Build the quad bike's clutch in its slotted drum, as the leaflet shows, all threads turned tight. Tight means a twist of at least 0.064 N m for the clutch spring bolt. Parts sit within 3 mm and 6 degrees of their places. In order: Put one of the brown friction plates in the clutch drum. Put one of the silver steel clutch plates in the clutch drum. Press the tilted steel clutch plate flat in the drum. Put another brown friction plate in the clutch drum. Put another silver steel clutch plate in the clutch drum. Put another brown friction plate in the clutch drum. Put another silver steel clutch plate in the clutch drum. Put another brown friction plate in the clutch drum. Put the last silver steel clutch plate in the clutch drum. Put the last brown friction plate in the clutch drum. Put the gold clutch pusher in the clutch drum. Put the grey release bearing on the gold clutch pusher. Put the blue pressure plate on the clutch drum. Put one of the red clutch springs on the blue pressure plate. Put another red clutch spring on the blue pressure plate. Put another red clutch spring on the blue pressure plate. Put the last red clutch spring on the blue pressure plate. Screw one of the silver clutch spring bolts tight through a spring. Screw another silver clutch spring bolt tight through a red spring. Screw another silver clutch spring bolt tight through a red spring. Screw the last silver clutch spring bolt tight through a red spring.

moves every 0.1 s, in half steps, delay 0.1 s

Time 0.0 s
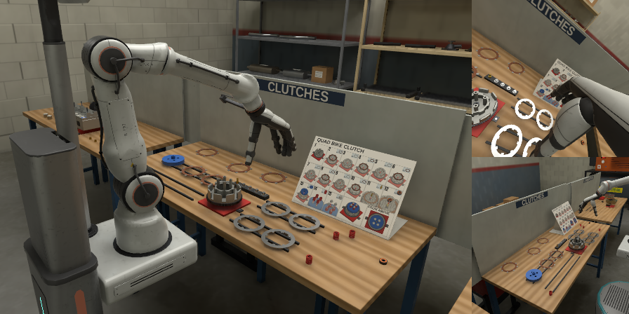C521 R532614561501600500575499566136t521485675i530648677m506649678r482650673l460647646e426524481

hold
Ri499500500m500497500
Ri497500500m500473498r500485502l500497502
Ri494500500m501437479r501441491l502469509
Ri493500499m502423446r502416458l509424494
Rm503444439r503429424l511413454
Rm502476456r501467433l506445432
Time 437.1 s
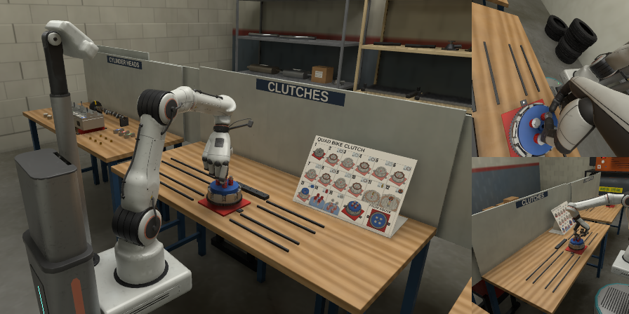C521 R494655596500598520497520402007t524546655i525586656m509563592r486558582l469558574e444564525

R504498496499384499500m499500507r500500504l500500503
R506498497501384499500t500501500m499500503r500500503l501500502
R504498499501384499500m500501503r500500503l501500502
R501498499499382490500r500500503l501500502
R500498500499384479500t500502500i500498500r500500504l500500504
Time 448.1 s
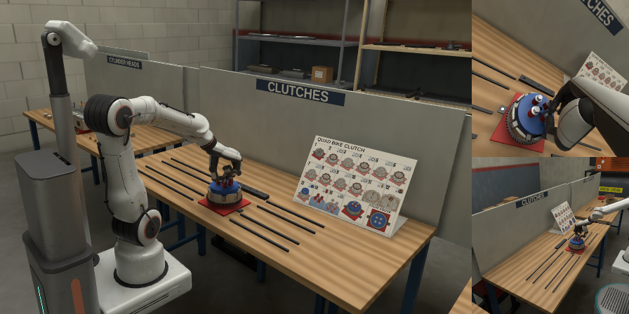C521 R495655595503600502583496556000t524553654i526581655m509562604r486557593l470555584e423559484

R500502500494568514500t503522488i504477487m500500495r500500496l501501496
R500502500493586518500t504523487i505477487r500500496
R501502499494594525500t504524486i504477486m500500496r500501496l501501497
R501504499498600524500m500500496r500501496l500501497
R499504499500604517500t504525484i505477485m500500496r500501496l500501497
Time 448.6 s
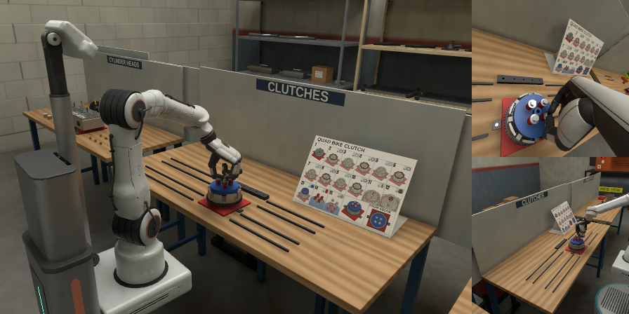C521 R494655595489599501599511500000t524552655i526580656m509562597r486557586l470557578e430558497

R497504500500602508500t505526484m500500496r499501496l500501497
R497504500500602503500t505527483i505476485m500501496r499501497l500501497
R499504501499604501500
R500504503499606501500m500502498r500502498
R500504503499604501500
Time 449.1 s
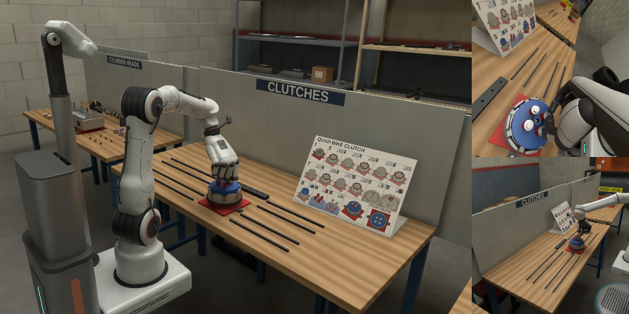C521 R493655595490598517555519418000t524552655i526580656m509563590r486559581l469559573e438560516

R501504504499604501500
R501504504500602503500
R503504503500604503500
R504504504501604501500
R506504503501604501500
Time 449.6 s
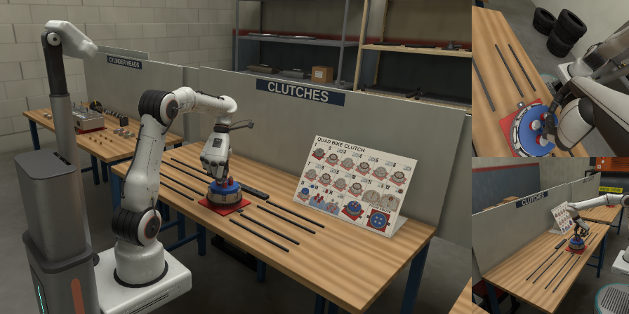C521 R493655596508598517463519409000t523552655i526580656m509564589r486560580l469559573e447565528

R504504501501588501500
R504504501501556501500
R504504501501528501500t506516492i502486493
R504504499t501502499i500498499
Rt501499500i500501500
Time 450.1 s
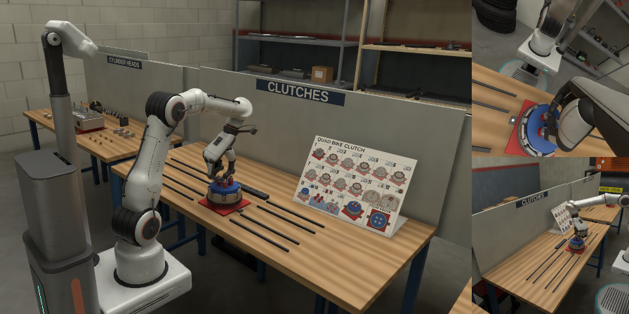C521 R494655597517598509415519450000t520552655i526580656m509564589r486560580l469559573e451566528

Rt501498500i500502500
Rt501497500i500503500
Rt501496500i500503500
Rt502493500i500506500m500499505r500498503l501498503
Rt503495500i499505501m500498510r500499505l501496504
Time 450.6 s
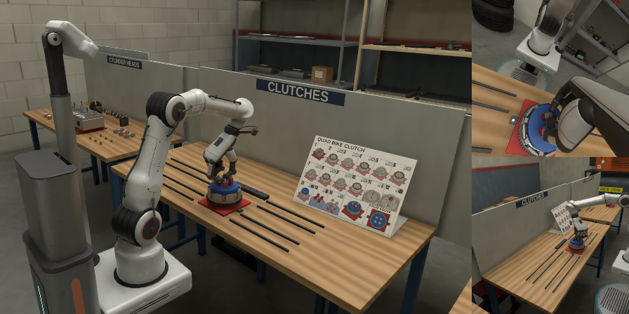C521 R494656597517598509415519451003t520549655i526583656m509564589r486560580l469559573e451566528

Rt503497500m500497511r500499505l501498507
Rt502499500i499500500m500499509r500499509l500499505
Rt502501500i500499500m500500506l500500504
Rt501501500r500499507
Rt500501500m500501502l501500502
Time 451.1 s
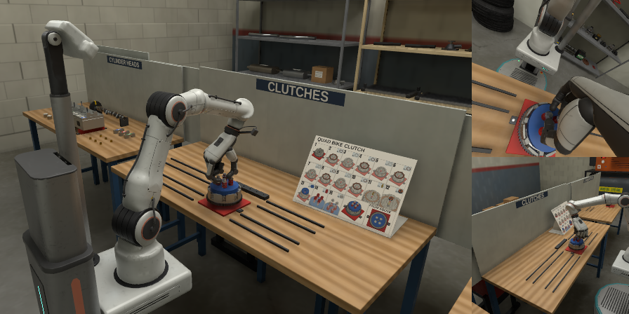C521 R494656597517598509415519451009t524545655i525588656m509561603r486558590l469556580e451566528

Rl501500503
Rm500500501
R500496497500490500500t500501500l500500503
R499494496500464500500
R499494496501446501500t500505500i500495500l500500501
